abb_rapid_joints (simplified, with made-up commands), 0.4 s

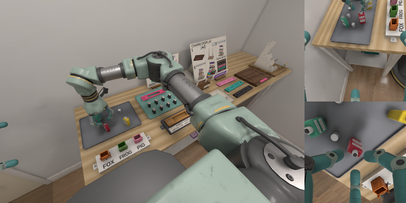R joints 91 12 -95 86 -121 102 29, 509 0 106, -1 0 -100, -97 -24 1, 35, tips 0 -29 146, 21 12 146, -21 12 146. L joints 37 75 -29 111 -79 72 -143, 450 284 213, 28 -77 -57, -86 -47 21, 142, tips 0 82 147, 71 -41 147, -71 -41 147. Torso joints 344. Base. Camera 96 -39 580, 60 -36 -72, -51 -86 0
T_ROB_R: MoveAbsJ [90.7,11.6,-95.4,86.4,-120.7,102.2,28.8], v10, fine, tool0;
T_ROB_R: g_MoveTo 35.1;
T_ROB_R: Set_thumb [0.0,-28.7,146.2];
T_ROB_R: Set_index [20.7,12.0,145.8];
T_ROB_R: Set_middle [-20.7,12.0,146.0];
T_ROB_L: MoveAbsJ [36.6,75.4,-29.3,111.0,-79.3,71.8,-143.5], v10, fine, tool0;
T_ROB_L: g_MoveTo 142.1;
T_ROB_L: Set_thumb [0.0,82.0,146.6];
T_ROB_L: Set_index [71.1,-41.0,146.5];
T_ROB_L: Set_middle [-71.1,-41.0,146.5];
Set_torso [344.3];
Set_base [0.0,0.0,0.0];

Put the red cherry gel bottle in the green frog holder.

T_ROB_R: MoveAbsJ [90.4,11.6,-95.6,86.4,-121.1,101.9,29.0], v10, fine, tool0;
T_ROB_R: g_MoveTo 36.1;
T_ROB_R: Set_thumb [0.0,-25.9,145.9];
T_ROB_R: Set_index [22.9,13.1,146.1];
T_ROB_R: Set_middle [-22.9,13.0,146.3];
